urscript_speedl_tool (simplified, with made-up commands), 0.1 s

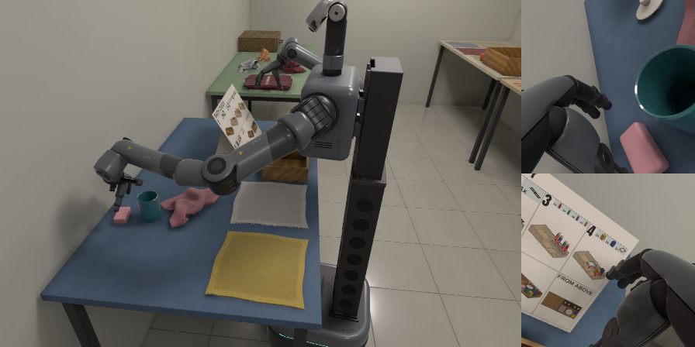R 39 524 1661, 0 100 0, -97 0 26, 96, tips 17 -13 122, 29 106 123, 6 107 125, -18 107 121. L -492 705 989, -27 96 -1, 7 1 -100, 90, tips 17 7 124, 28 -100 125, 6 -100 125, -13 -40 67. Base. Camera 789, 0 52 85, 100 1 0

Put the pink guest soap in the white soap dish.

right: speedl(in_tool([0.000, 0.000, 0.000, 0.00, 0.00, 0.00]), a=5)
right: rq_move(0)
right: set_thumb([0.000, 0.000, 0.000])
right: set_index([0.000, 0.000, 0.000])
right: set_middle([0.000, 0.000, 0.000])
right: set_ring([0.000, 0.000, 0.000])
left: speedl(in_tool([0.006, -0.003, -0.001, 0.05, 0.03, 0.10]), a=5)
left: rq_move(17)
left: set_thumb([0.000, 0.000, 0.000])
left: set_index([0.000, 0.000, 0.000])
left: set_middle([0.000, 0.000, 0.000])
left: set_ring([0.000, 0.000, 0.000])
set_base([0.000, 0.000, 0.00])
